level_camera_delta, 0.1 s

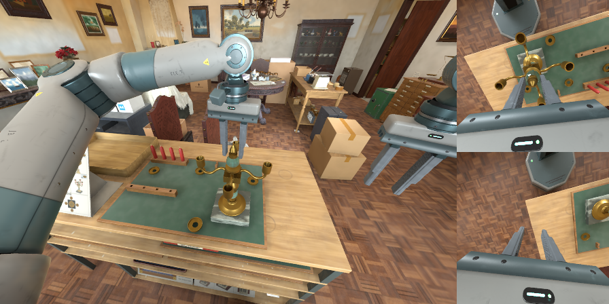R 391 297 259, 0 100 0, -85 0 52, 46. L 14 288 379, 0 100 0, -96 0 28, 40. Base. Camera 1445, 0 60 80, 100 0 0

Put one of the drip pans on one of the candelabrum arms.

R500500500 L496467493500502500500 B500500500
